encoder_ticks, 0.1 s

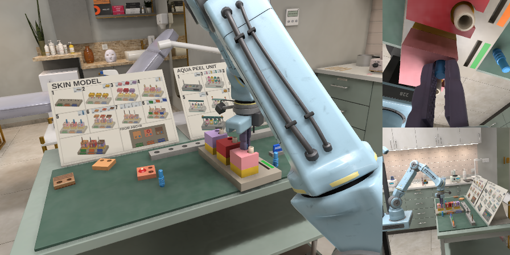R joints -27 34 -54 109 17 64 85, 514 -89 106, -1 1 -100, 56 -83 -1, 10. Torso joints 488. Camera -77 265 409, 89 -30 -34, -34 -94 -7
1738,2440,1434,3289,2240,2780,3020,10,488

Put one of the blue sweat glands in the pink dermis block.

1739,2440,1437,3290,2240,2777,3016,21,488
